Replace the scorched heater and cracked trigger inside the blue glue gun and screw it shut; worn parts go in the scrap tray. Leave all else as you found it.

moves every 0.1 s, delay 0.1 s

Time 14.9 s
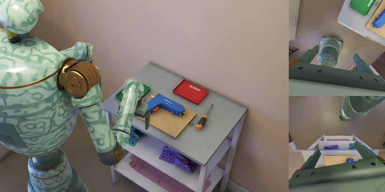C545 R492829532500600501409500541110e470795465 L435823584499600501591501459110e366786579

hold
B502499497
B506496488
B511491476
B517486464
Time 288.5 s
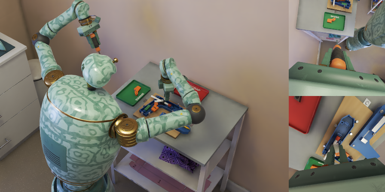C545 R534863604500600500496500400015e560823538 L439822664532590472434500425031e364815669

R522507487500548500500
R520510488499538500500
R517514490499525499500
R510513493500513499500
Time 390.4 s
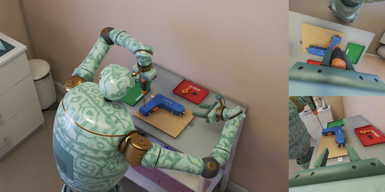C545 R567853575427541555560500580056e570848485 L504835595501600500408500540031e458795650

L497502500500444501500
L498505500500464501500
L499507499500490500500
L500505499500522500500
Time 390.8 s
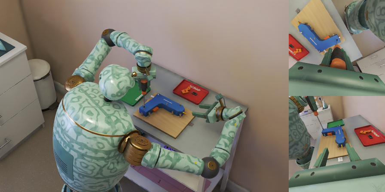C545 R567852575427541555560500580056e570848485 L503837595500600500401500489031e459798651

L501504499500546500500
L502504499500558500500
L502504499500561500500
L502504499500561500500
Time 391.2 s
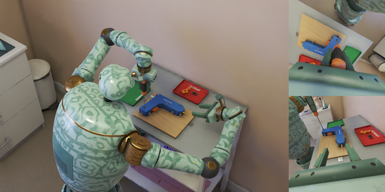C545 R567853575427541555560500580056e570848485 L504837595500600500419500559031e458795650

L501504498500561500500
L501504498500561500500
L500504497500561500500
L499504497500561500500
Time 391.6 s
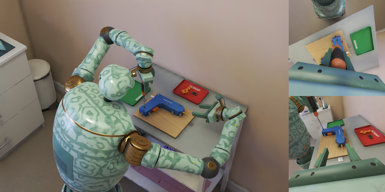C545 R567852575427541555560500580056e570848485 L504837594500600500492500600031e458792649

L499504498500562500500
L499504498500562501500
L498504498500561501500
L497504499500561500500
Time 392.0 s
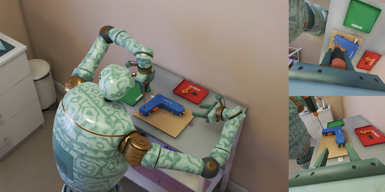C545 R567852575427541555560500580056e570848485 L504837593500600500571500570031e457790648

L497504499500561500500
L497504500500561501500
L497504500500561501500
L497504501500561501500
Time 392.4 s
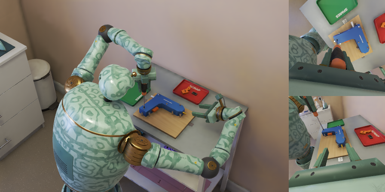C545 R567852575427541555560500580056e570848485 L503837593500600500600500492031e456789648

L497504501500561500500
L497504502500561500500
L498504502500562500500
L499504502500562501500
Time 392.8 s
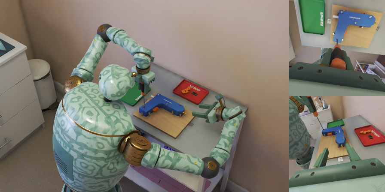C545 R567852575427541555560500580056e570848485 L502837593501600500558499418031e454788648

L499504502500557501500
L499504501500537500500
hold
hold
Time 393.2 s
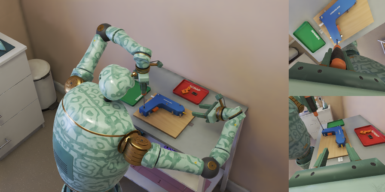C545 R567852575427541555560500580056e570848485 L502837594500600500508500400031e454788648

hold
L500498500
L500494500500497500500
L500493499500477500500
L499496498500455500500
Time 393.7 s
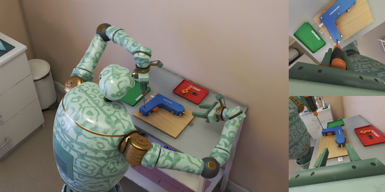C545 R567853576427541555560500580056e570848485 L502835594500600500513500401031e454787648

L500499498500443500500
L501500498500441500500
L502499498500440500500
L502499498500440500500
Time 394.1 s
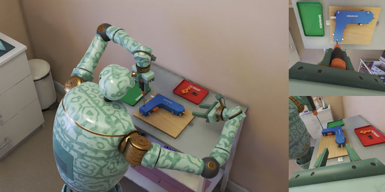C545 R567852575427541555560500580056e570848485 L502835593500600500581500441031e455788647

L502499499500440500500
L502500500500440500500
L502500500500440500500
L501499500500440500500
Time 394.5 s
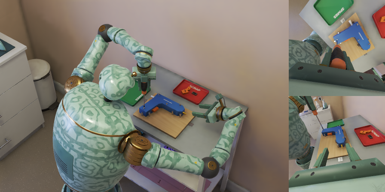C545 R567852575427541555560500580056e570848485 L503835593500600500597500524031e456789647

L501499501501440500500
L501499502501440500500
L501500502500440500500
L500500502500440500500
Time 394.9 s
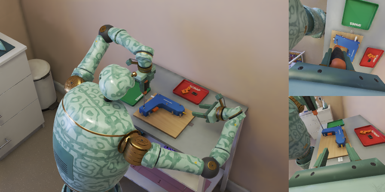C545 R567852575427541555560500580056e570848485 L504835593500600500545500589031e457790648

L499499502501441500500
L499499502501441500500
L499499502500440500500
L498500502500440500500e502509504
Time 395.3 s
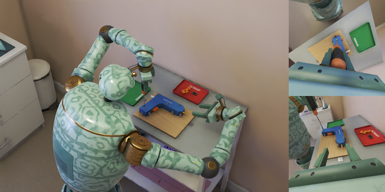C545 R567852575427541555560500580056e570848485 L504835594500600500462500592031e457792649

L497499501500440500500
L497500500500440500500
L497501500501440500500
L497503500501444501500
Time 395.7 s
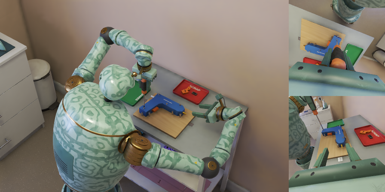C545 R567852575427541555560500580056e571848485 L503835595500600500405500530031e458795650

L498505500500464500500
L499507500500490500500
L500505500500522500500
L502504500500546500500
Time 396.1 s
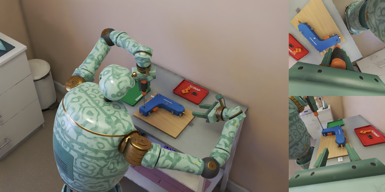C545 R567852575427541555560500580056e570848485 L503837595500600500400500493031e458796650

L502504499500558501500
L502504499500561500500
L501504498500561500500
L501504498500561500500
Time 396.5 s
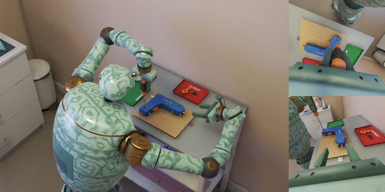C545 R567853575427541555560500580056e570848485 L504837595500600500426500567031e458794649

L501504498500561500500
L500504498500561501500
L499504498500561500500
L499504498500562500500
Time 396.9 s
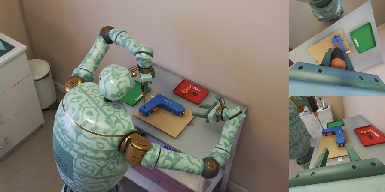C545 R567852575427541555560500580056e570848485 L504837594500600500503500600031e457791648

L498504498500562500500
L498504498500561501500
L498504498500561501500
L497504499500561501500
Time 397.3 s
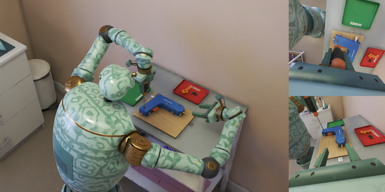C545 R567852575427541555560500580056e570848485 L504837593500600500578500562031e457790648

L497504500500561500500
L497504500500561500500
L497504501500561501500
L497504501500561501500
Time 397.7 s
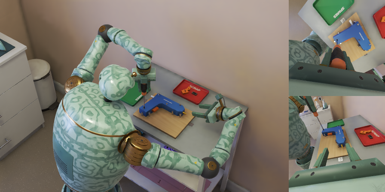C545 R567852575427541555560500580056e570848485 L503837593501600500598500481031e456789648

L497504502500561500500
L498504502500561500500
L499504502500561501500
L499504502500558501500
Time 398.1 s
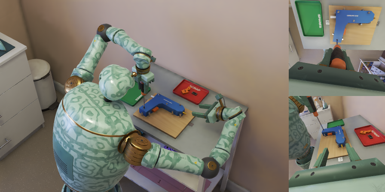C545 R567852575427541555560500580056e570848485 L502837593500600500549500413031e454788648

L499504501500538500500
hold
hold
hold
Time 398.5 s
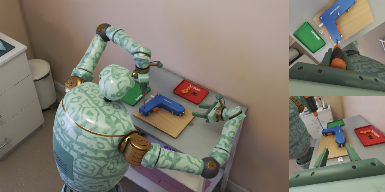C545 R567852575427541555560500580056e570848485 L502837594500600500508500400031e454788648

L500498500
L499494500500497500500
L500493499500477500500
L500496498500455500500
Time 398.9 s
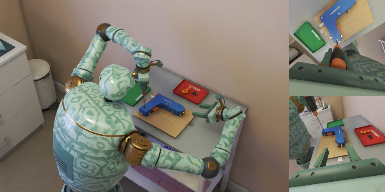C545 R567852575427541555560500580056e571848485 L502835594500600500521500402031e454787648

L501499498500443500500
L501500498500440500500
L501499498500440500500
L501499498500440500500
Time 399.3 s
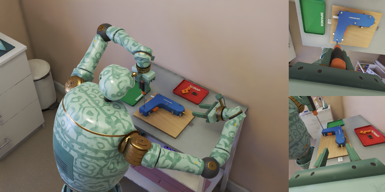C545 R567852575427541555560500580056e571848485 L502835593500600500587500450031e455787647

L502499499500440500500
L502500500500440500500
L502500500500441500500
L502499500501441500500
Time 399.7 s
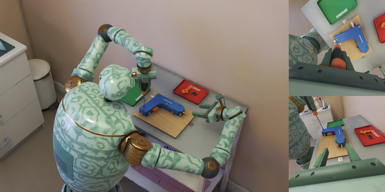C545 R567852575427541555560500580056e571848485 L504835593500600500594500534031e456789647

L501499501501440500500
L501499502500440500500
L500500502500440499500
L500500502501440500500
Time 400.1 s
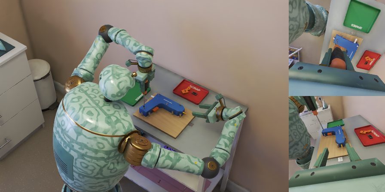C545 R567852575427541555560500580056e570848485 L504835594500600500535500594031e457790648

L499499502501440500500
L499499502500440500500
L499499502500440500500
L498500502500440500500
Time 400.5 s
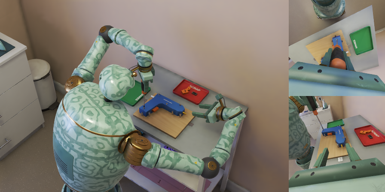C545 R567852575427541555560500580056e570848485 L504835595500600500451500587031e457791649

L498500501500440500500
L497499501500440500500
L497500500500440500500
L497503500500444501500
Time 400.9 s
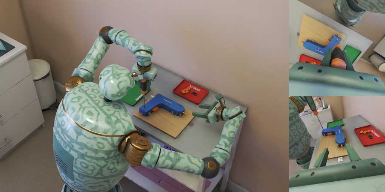C545 R567852575427541555560500580056e570848485 L503835595500600500402500519031e457794650

L498506500500465501500
L499507500500490500500
L500505499500521500500
L501504499500546500500
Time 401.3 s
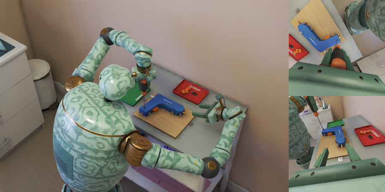C545 R567852575427541555560500580056e570848485 L503837595500600500400500500031e457795650

L502504499500559500500
L502504499500561500500
L501504498500561500500
L501504498500561500500
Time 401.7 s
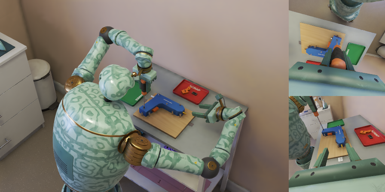C545 R567853575427541555560500580056e570848485 L504837595500600500434500575031e457793649

L501504498500561501500
L500504497500561501500
L499504497500561500500
L498504498499562500500
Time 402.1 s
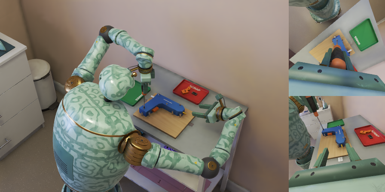C545 R567853575427541555560500580056e570848485 L504837594500600501514499599031e457790648

L498504498499561501500
L498504498500561501500
L498504498500561501500
L497504499500561501500
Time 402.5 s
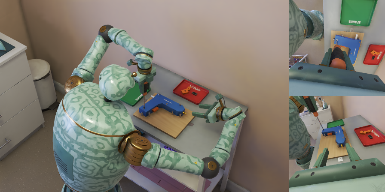C545 R567852575427541555560500580056e570848485 L504837593500600500584500554031e456789647

L497504500500561500500
L497504500500561500500
L497504501500562501500
L497504501500562501500
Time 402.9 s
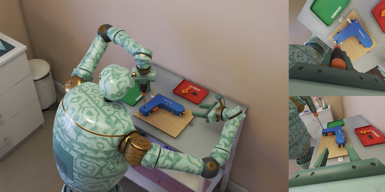C545 R567852575427541555560500580056e570848485 L503837593500600500595500470031e455788647

L497504502500561500500
L498504502500561500500
L498504502500561501500
L499504502500557501500
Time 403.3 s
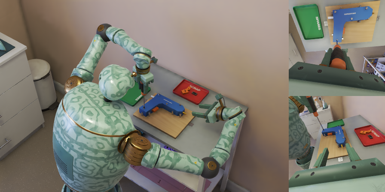C545 R567852575427541555560500580056e570848485 L502837593500600500539500408031e454788648

L499504502500537500500
L499504501500515500500
hold
hold
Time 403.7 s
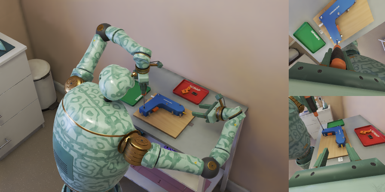C545 R567852575427541555560500580056e570848485 L502837594500600500508500400031e454787648

L500498500
L500494500500497500500
L500493499500477500500
L500496498500455500500
L500499498500443500500
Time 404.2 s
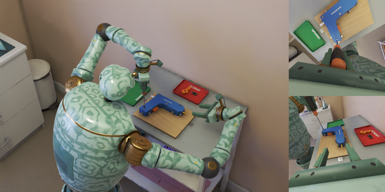C545 R567852575427541555560500580056e571848485 L502835594500600500530500404031e454787647

L501500498500440500500
L501499498500440500500
L502499498500440500500
L502499499500440500500
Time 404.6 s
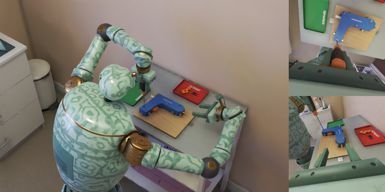C545 R567852575427541555560500580056e571848485 L503835593500600500592500460031e455787647

L502500500500440500500
L502500500500441500500
L501499501501441500500
L501499501501440500500
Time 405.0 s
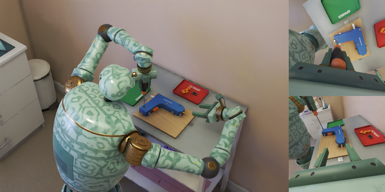C545 R567852575427541555560500580056e570848485 L504835593500600500590500543031e456788647

L501499501500440499500
L501499502500440500500
L500500502500440500500
L499500502501440500500
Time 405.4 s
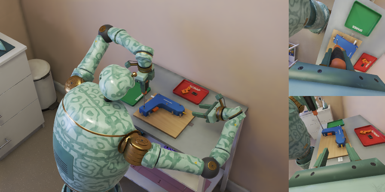C545 R567852575427541555560500580056e570848485 L504835594500600500525500597031e456790648

L499499502501440500500
L498499502500440500500
L498499502500440500500
L498500501500440500500
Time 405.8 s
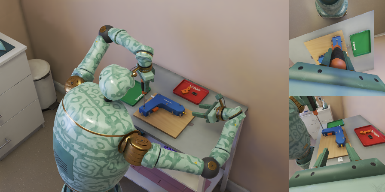C545 R567852575427541555560500580056e570848485 L504835595500600500442500582031e456791649

L498500500500440500500e499502502
L497501500500441500500
L497502500500444500500
L498505500500464501500
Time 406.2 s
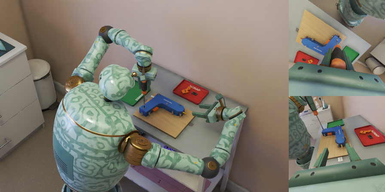C545 R567852575427541555560500580056e570848485 L503836595500600500400500510031e456793650

L499507500500490501500
L500505500500522500500
L501504499500546500500
L502504499500558500500
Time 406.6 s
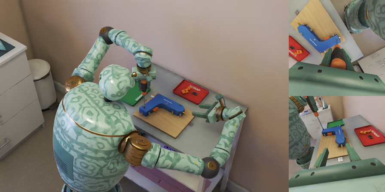C545 R567852575427541555560500580056e570848485 L503837595500600500400500510031e457793650

L502504499500561500500
L501504498500561500500
L501504498500561500500
L500504498500561500500
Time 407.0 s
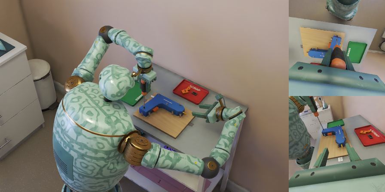C545 R567853575427541555560500580056e570848485 L504837595500600500442500582031e456791649

L500504498499562501500
L500504498500562501500
L499504497500559500500
L498504498500546500500
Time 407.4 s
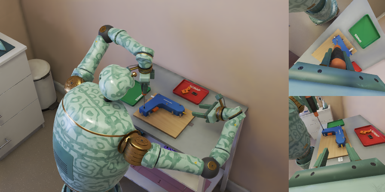C545 R567853575427541555560500580056e570848485 L504837594500600500524500597031e456789648

L499504499500532500500
L499504500499520501500
L499504500500512501500
L499504500500506500500
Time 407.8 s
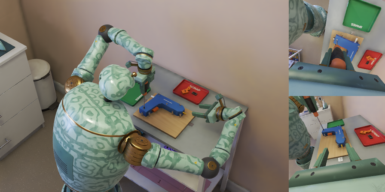C545 R567852575427541555560500580056e570848485 L504837593500600500560500580031e456789648

hold
hold
L499504500500511501500
L499504500500521501500
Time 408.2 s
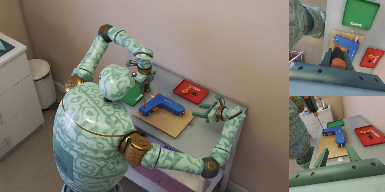C545 R567852575427541555560500580056e570848485 L504837593500600500563500577031e456789647

L498504499500525500500
L498504500500524500500
L499504500500519500500
L499504500500513501500
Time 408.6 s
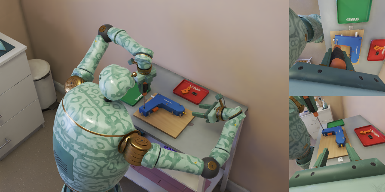C545 R567852575427541555560500580056e570848485 L504837593500600500584499555031e456789647

hold
hold
hold
L500504500499498500500
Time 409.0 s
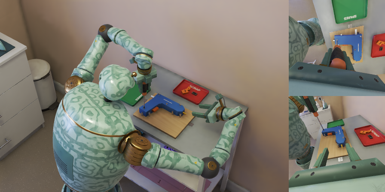C545 R567852575427541555560500580056e570848485 L504837593500600501587500549031e456788647

L500504500499494500500
hold
L500504500500498500500
hold
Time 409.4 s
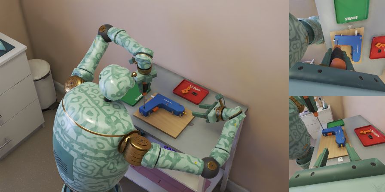C545 R567852575427541555560500580056e570848485 L504837593500600500584500554031e456788647

hold
L499496500
L500489500499497500500
L501485501500477500500
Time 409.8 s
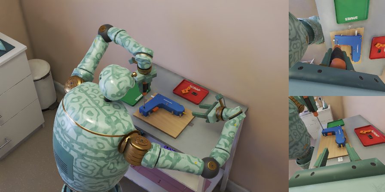C545 R567853575427541555560500580056e571848485 L504835593500600500583500556031e456788647

L502487503500455500500
L507489511500444500500
L514489520500441500500
L520491528501441500500
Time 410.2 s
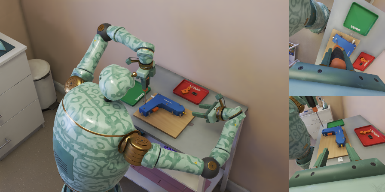C545 R567852575427541555560500580056e571848485 L507830598500600499524501597031e454786647

L523493534501441500500
L525496537501442500500
L526499537500442500500
L523502533501441500500
